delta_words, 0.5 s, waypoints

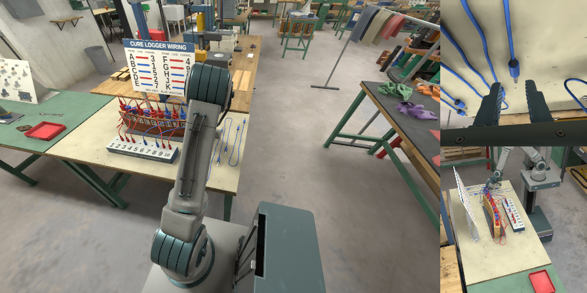R -37 637 679, 14 77 63, -98 0 22, 28. Base. Head -77 47. Camera 680, 0 73 68, 100 0 0

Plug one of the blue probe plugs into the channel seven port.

R left 1 down 26 away 1 tipaway 0 B500500500
